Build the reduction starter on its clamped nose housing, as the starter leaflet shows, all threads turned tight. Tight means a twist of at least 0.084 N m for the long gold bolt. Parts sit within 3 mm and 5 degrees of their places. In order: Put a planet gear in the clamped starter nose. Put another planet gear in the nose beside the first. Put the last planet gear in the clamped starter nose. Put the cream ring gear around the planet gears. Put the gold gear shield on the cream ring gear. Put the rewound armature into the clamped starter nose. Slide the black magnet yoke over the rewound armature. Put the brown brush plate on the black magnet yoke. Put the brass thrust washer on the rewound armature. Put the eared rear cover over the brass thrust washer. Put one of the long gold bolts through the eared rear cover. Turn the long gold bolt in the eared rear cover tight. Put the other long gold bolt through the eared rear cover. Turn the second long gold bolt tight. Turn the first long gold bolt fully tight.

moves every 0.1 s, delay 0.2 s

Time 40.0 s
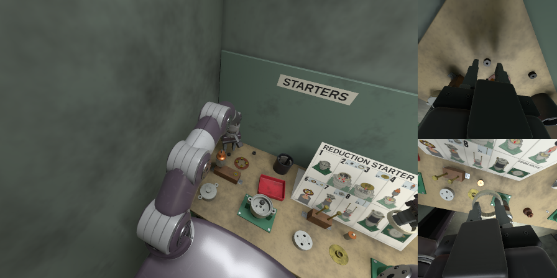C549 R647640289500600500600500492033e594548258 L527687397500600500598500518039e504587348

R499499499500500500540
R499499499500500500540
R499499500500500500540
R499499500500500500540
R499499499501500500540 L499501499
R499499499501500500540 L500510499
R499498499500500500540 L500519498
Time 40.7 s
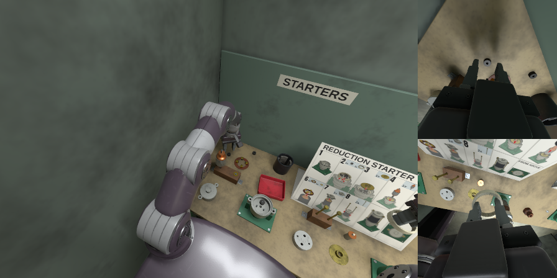C549 R647640289500600500600500492033e594548258 L527687397500600500598500518039e504587348

R499499500500500500540 L500522498
R499499500500500500540 L500518499
R498499499500500500540 L499510499
R499498498500500499540
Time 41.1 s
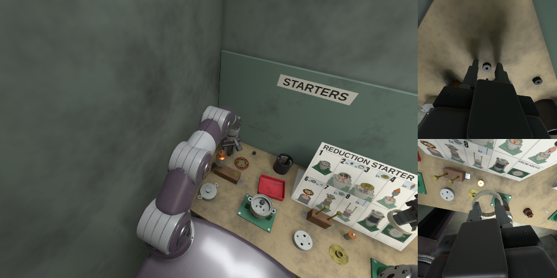C549 R647640289500600501600500492033e594548258 L528695397500600500598500518039e505591349

R499499498500500500540
R499499499500500500540
R499499500500500500540 L499499500500500500461
R499499500500500500540
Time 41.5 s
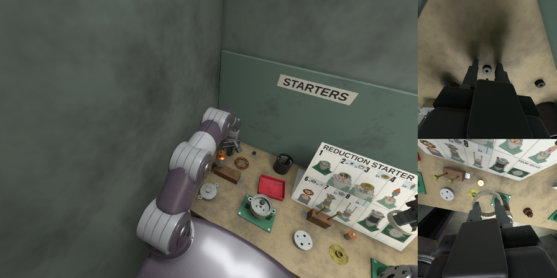C549 R647640289500600501600500492033e594548258 L528697397500600500598500518039e505593350

R499499500500500500540
R499499499500500500540
R499499499500500500540
R499499499500500500540
R499499499500500500540
R499499499500500500540
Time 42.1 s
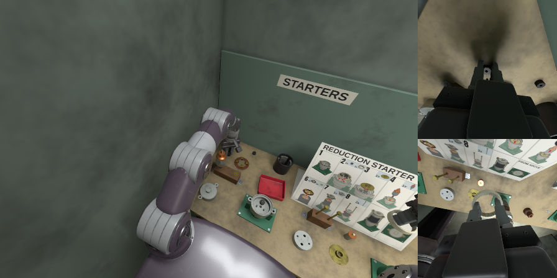C549 R647640289500600500600500492033e594548258 L528697397500600500598500518019e505593350

R499499499500500500540
R499499499500500499540
R498499499500500499540
R498499500500500500540
R499498500500500500540
R500499500500500500540
R499499499500500500540
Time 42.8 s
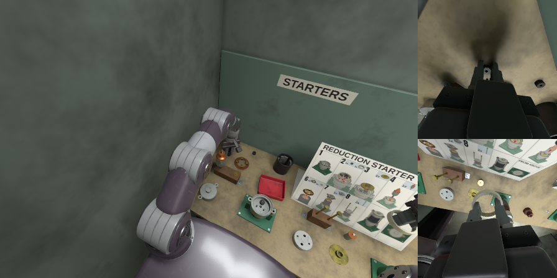C549 R647640289500600500600500492033e594548258 L528697397500600500598500518019e505593350

R499499499500500500540
R499499499500500500540
R499499499500500500540
R499499499500500500540
R498499499500500500540
R498499499501500500540
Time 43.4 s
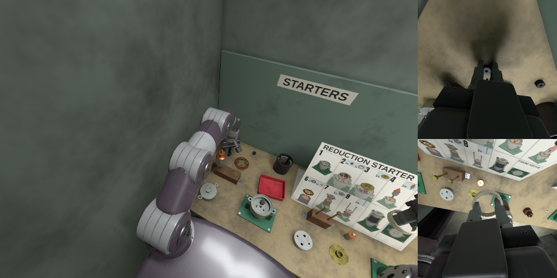C549 R647640289500600500600500492033e594548258 L528697397500600500598500518019e505593350

R499499500501500500540
R499499499500500500540
R499499499500500500540 L500498499
R499499499500500500540 L500489497
R499498499500500500540 L501478494
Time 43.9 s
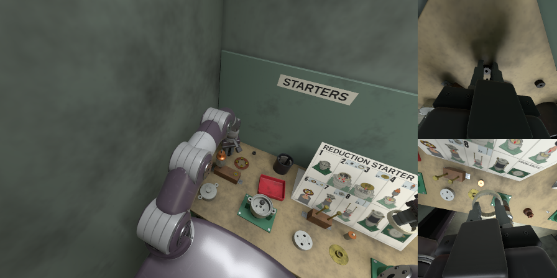C549 R647640289500600501600500492033e594548258 L528697397500600500598500518019e505593350

R499498499500500500540 L504471483500498500500
R499499499500500499540 L508469471500496500500
R499499499500500499540 L512469461500495500500
R499499499500500500540 L513471456499495500500
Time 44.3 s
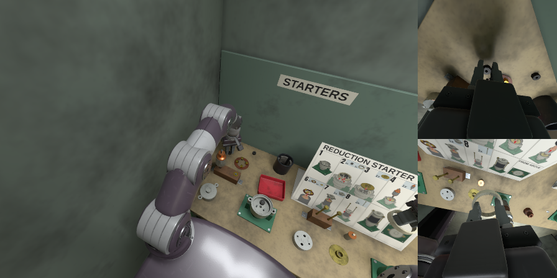C549 R647640288500600500600500492033e594548258 L529690394500600500598500519019e505586347

R499499500500500500540 L514476452499495500500
R499499500500500500540 L515482450499494500500
R499499500500500500540 L516485449499494500500
R499499499500500500540 L516486448499494500500
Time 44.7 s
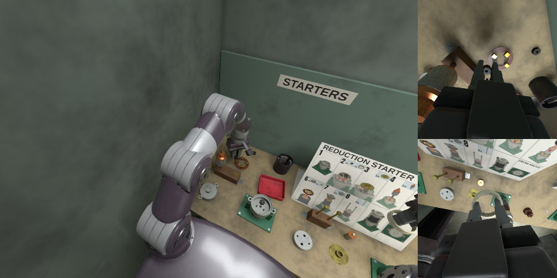C549 R647640289500600500600500492033e594548258 L534678377500600501597499526019e507571336

R499499499500500500540 L515487448499494500500
R499499499500500500540 L515488448499494500500
R499499500501500500540 L516488448499494500500
R498499500501500500540 L516489448499494500500
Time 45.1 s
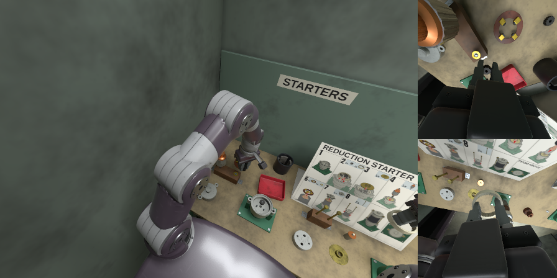C549 R647640289500600500600500492033e594548258 L541672356500600501594499534019e511561323

R498499499500500500540 L515490448499494500500
R498498499500500500540 L515492449499494500500
R499498500500500499540 L514494453499495500500
R499499500500500499540 L512496459499495500500
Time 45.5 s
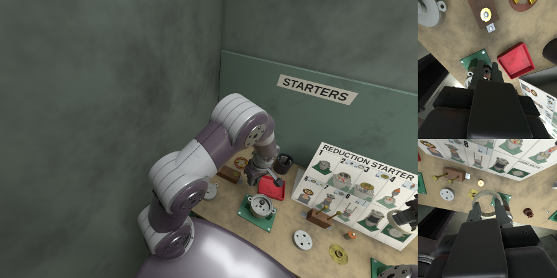C548 R647640289500600501600500492033e594548259 L548668335500600501591499542019e513555311

R498499500500500500540 L510499466499496500500
R498499500500500500540 L508503474499497500500
R499499500500500500540 L504507484
R499499500500500500540 L501509492499499499500
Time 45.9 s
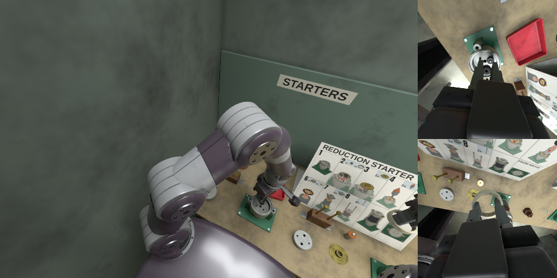C548 R647640289500600500600500492033e594548259 L553667318500600501587500548019e515553301

R498498500500500500540
R498498499500500500540
R498499499500500500540
R499499499500500500540
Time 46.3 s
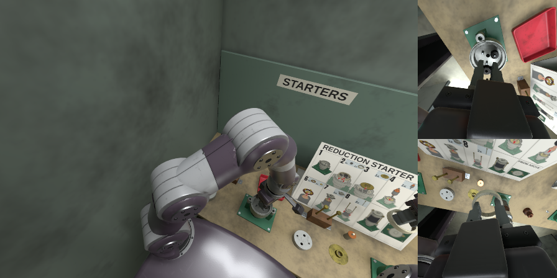C548 R647640289500600500600500492033e594548259 L554670314500600500587500550019e518555300

R499499500500500500540
R499499500500500500540 L499500500
R498499500500500500540
R498498499500500499540
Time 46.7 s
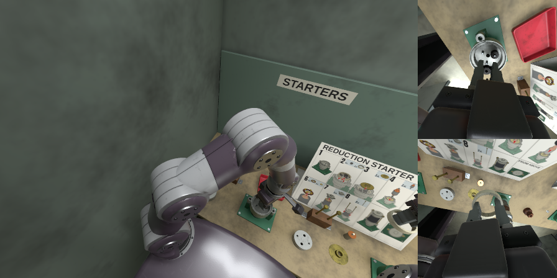C548 R647640289500600500600500492033e594548259 L554670314500600500587500550019e518555300

R498498499500500499540
R498499499500500500540
R499499500500500500540
R499499500500500500540
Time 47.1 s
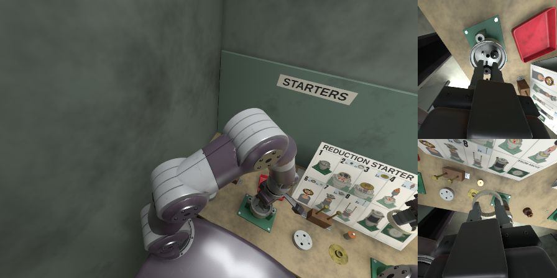C548 R647640289501600500600499492033e594548259 L554670314500600500587500550019e518555300

R498499500500500500540
R498499499500500500540
R498498499500500500540
R499498500500500500540
R499499500500500500540 L499500499
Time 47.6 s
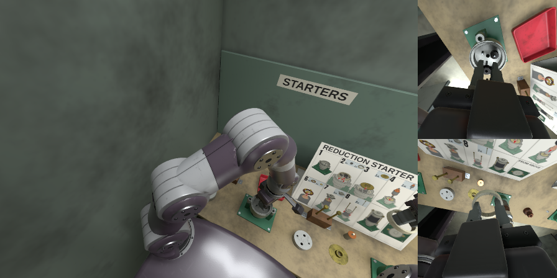C548 R647640289500600500600500492033e594548259 L554670314500600500587500550019e518555300

R499499500500500500540 L500506498
R498499499500500500540 L500511497
R498499499500500500540 L500512498
R498499499500500500540 L499511499
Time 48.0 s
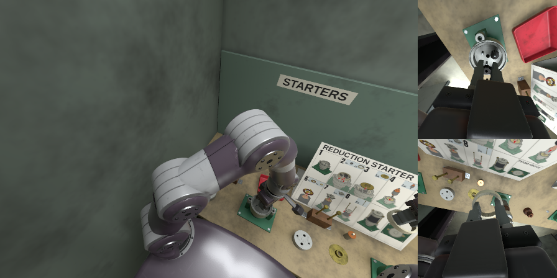C548 R647640289500600500600500492033e594548259 L555672314500600500587500550019e519556300

R499498500500500499540 L498510500
R499498500500500499540 L498508500
R498499500500500500540 L499505499
R498499499501500500540
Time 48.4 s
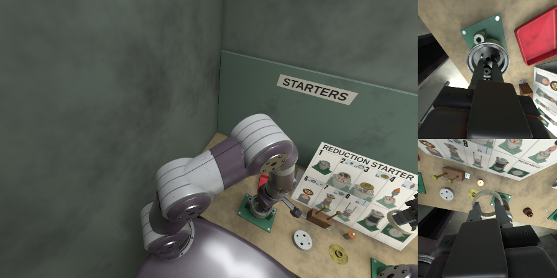C548 R647640289501600500600499492033e594548259 L555676313500600500587500550019e521559301

R499499500500500500540
R500499500500500500540
R499499500500500500540
R499499499500500500540
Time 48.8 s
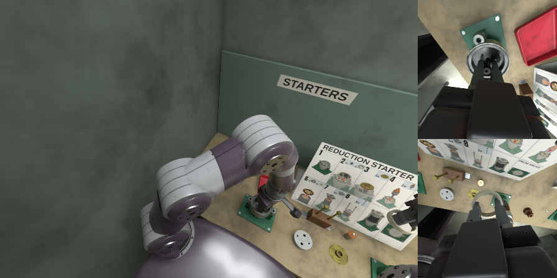C548 R647640289500600500600500492033e594548259 L555677314500600501587499550019e522559301

R499499499500500500540
R499499500500500500540
R499499500500500500540
R499499500500500500540
R499499500500500500540
R498498500500500500540
R498498499500500500540
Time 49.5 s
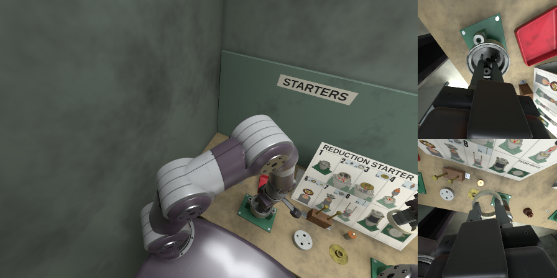C548 R647640289500600500600500492033e595548259 L555676314500600501587500550019e522559301

R499499499500500500540
R499499499500500500540 L499502499500500500510
R499499500500500500540 L499502499500500500504
R499499500500500500540 L499500499
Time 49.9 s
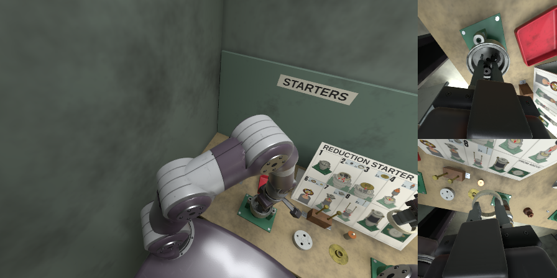C548 R647640289500600500600500492033e594548259 L555676314500600501587499550019e522559301

R499499500500500500540 L499493499
R499499500500500499540 L498483500
R498498499500500499540 L499476507500503499500
R497498499500500500540 L500477517501507498506
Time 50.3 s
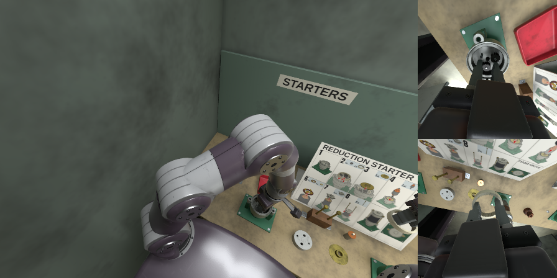C549 R647640289500600500600500492033e594548259 L555675313500600501587500550023e521559300

R498498500500500500540 L503485532502511497500
R499499500500500500540 L505495544503515496508
R499500500500500500540 L506502551504518495500
R499500500500500500540 L506504553506519495503
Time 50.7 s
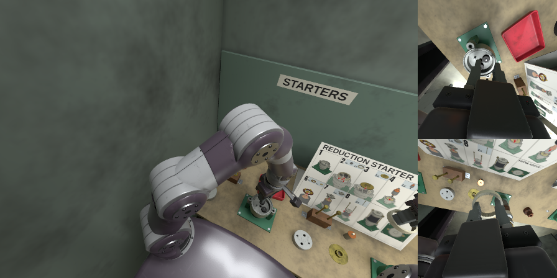C548 R647640289500600500600500492033e594548259 L556667323504600502592496540032e517554303

R498499499500500500540 L505506552507518496500
R498498499500500500540 L505507552508518497503
R498498499500500500540 L506510552508518497500
R499499500500500500540 L506511553509518498500
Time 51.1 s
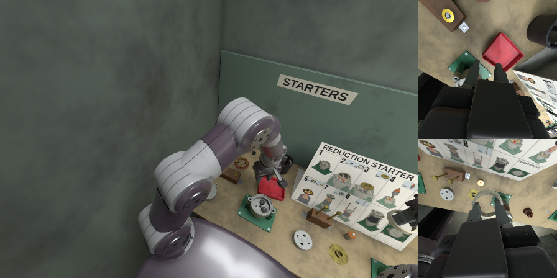C549 R647640289500600500600500492033e594548259 L559669344511599507598488514038e516559312

R499499500500500500540 L505513553510518498500
R499499500500500500540 L505514552510517499500
R498499499500500499540 L505516552510517500500
R498499499500500499540 L505518552511517502500
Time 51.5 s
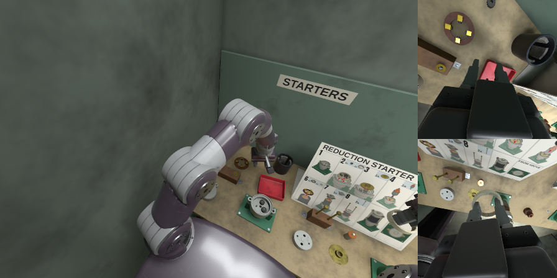C549 R647640289500600500600500492033e594548259 L562674366516597516598486487038e517567323

R498499499500500500540 L504518548512515503500
R499498500500500500540 L503516542511513503500
R499498499500500500540 L503513535509511502500
R499499499500500500540 L502511529507509502500
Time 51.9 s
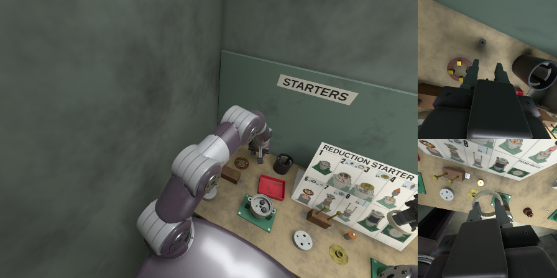C549 R647640289500600500600500492033e594548258 L564682386518595525593492464038e519579333

R498499499500500500540 L501509521506507502500
R498499500500500500540 L500506514505505501500
R498499500500500500540 L500503508503503500500
R499499499500500500540
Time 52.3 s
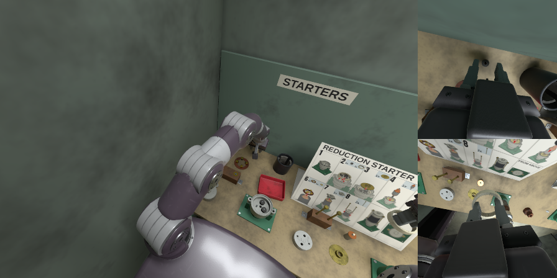C549 R647640289500600500600500492033e594548258 L565686397518593531588499452038e520588338

R499499499500500500540
R499498499500500500540
R498498500500500500540
R498499500500500500540
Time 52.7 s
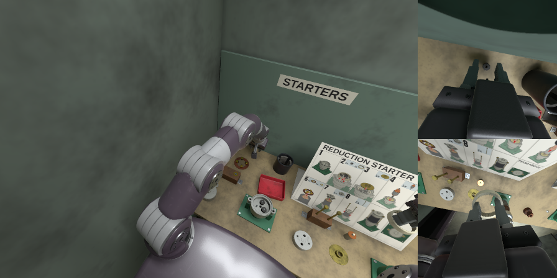C549 R647640289500600500600500492033e594548258 L565687399519593533587500451038e520590339

R498499500500500500540
R499499499500500500540
R499499499501500500540
R499499499501500500540
R498499499500500499540
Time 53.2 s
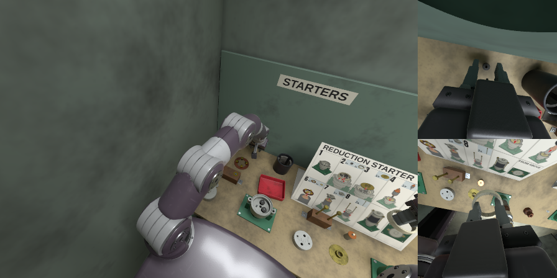C549 R647640289500600500600500492033e594548258 L565687399519593533587500451038e520590338

R498499499500500499540
R498499500500500500540 L499501500500501500500
R499498500500500500540 L500505500500505500500
R499498500500500500540 L501510501500508500500
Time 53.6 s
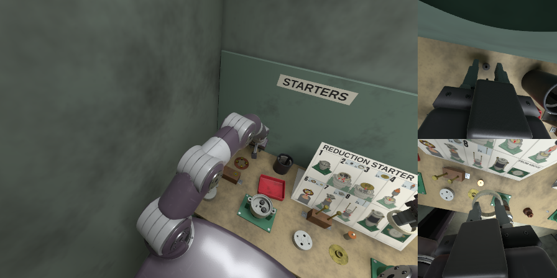C549 R646640289500600501600500492033e594548258 L565687399519593533587500451038e520590339

R499499500500500500540 L501514501500511500500
R499499499500500500540 L501515500500511500500
R499499499500500500540 L500513500500507499500
R498499499500500500540 L499510500
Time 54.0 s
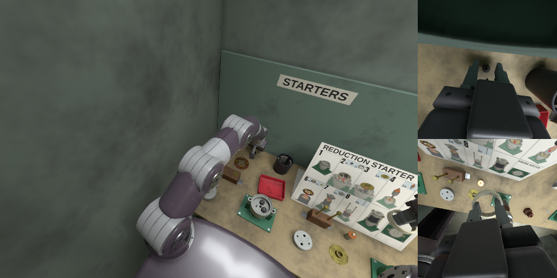C549 R647640289500600501600500492033e594548258 L566691399521593530582500442038e520593340

R498499499500500500540 L498505500
R498499499500500500540
R499498500500500500540 L499499499
R499498500500500500540 L499499499500500500462
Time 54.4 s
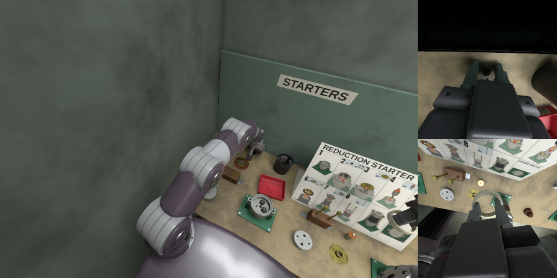C549 R647640289500600501600500492033e594548258 L566696399524593529578500437038e519597341

R499499500500500500540
R498499499500500499540
R498499499500500499540
R498499499500500500540
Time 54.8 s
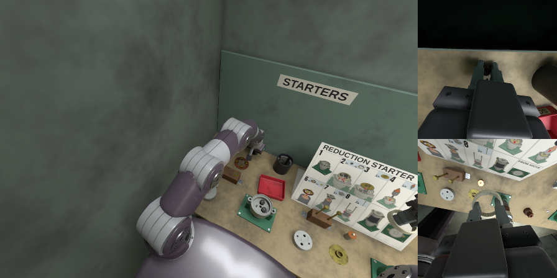C549 R647640289500600501600500492033e594548258 L566696399524593529578500437019e519597341

R499499500500500500540
R499499500500500500540
R499498500500500500540
R499498499500500500540
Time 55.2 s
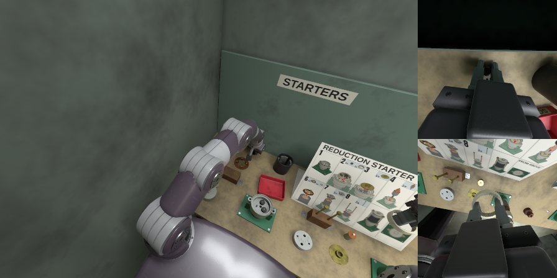C549 R647640289500600500600500492033e594548258 L566696399524593529578500437019e519597341

R498499499500500500540
R498499499500500500540
R498499500500500500540
R499499500500500500540
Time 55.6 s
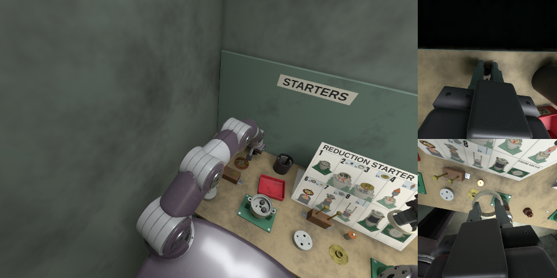C549 R647640289500600500600500492033e594548258 L566696399524593529578500437019e519597341

R499499499500500500540
R499499499500500500540
R498499499500500500540
R498499500500500500540
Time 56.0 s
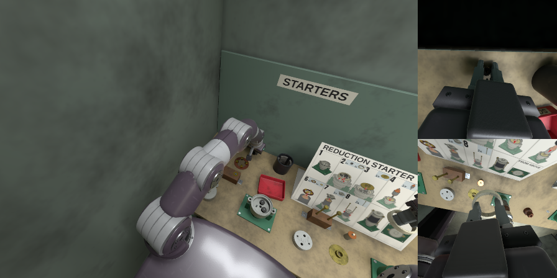C549 R647640289500600500600500492033e594548258 L566696399524593529578500437019e519597341

R499498500500500499540
R499496500500500499540 L499496500
R498490499500500500540e501492500 L499490500e501492501
R498483499500500500540e502484501 L499483499e501484501
R499476499500500500540e501478501 L499477499e501478501
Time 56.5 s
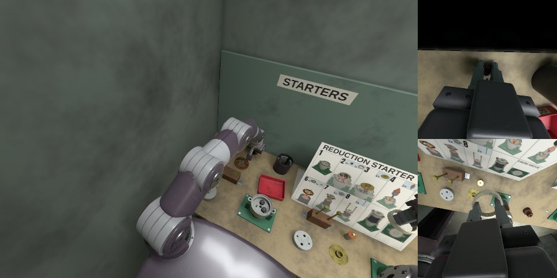C549 R647640289500600500600500492033e594548258 L566695399524593529578500437019e519597341

R498472499500500500540e500477500 L498473499e500475500
R499470500501500500540e499476500 L498471500e500474499
R499474500501500500540e500477500 L498474499e500477500
R499476499500500500540e501478501 L499476499e500479500
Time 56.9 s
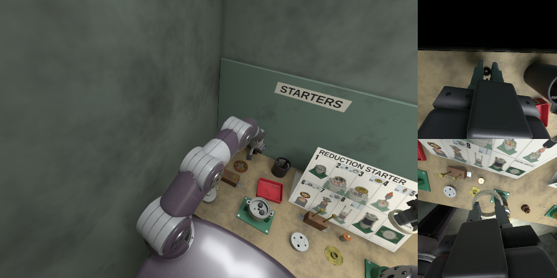C549 R646639289500600500600500492033e593549258 L566694399524593529578500437019e519597341

R499477499499500500540e501478501 L499477500e501480500
R499476500500500500540e501478501 L499476500e501479500
R498477500500500500540e501478501 L499476500e501479500
R498476499500500499540e500477501 L499476499e501478500
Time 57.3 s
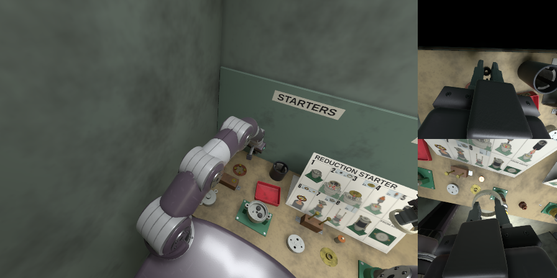C549 R647639289500600500600500492033e593549258 L566694399523593529578500437019e519597341

R498475499500500499540e500477501 L499475499e501478500
R498477499500500500540e501478501 L499478499e501480500
R498483500500500500540e504481502 L499483500e501485501
R499491500500500500540e504489502 L499491500
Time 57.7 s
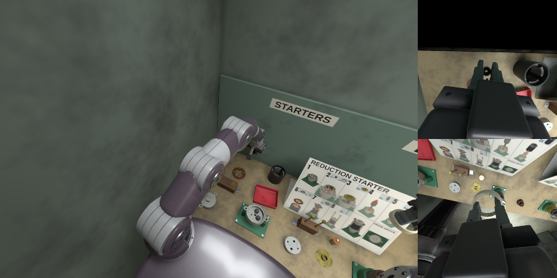C549 R647638289501600500600499492033e593549258 L566694399524593529578500437019e519597341

R499497500500500500540
R498499499500500500540
R498498499500500500540 L498498499
R498498499500500500540
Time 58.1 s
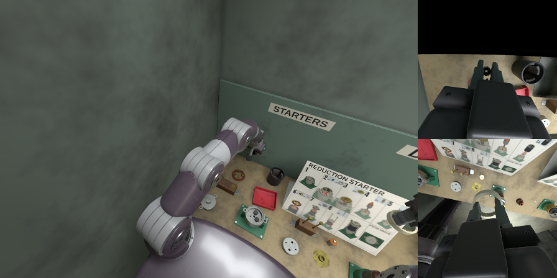C549 R647641289500600500600500492033e594548258 L567696399524593529578500437019e520597342

R499498499500500500540
R499498499500500500540
R498498500500500500540
R498499500500500500540
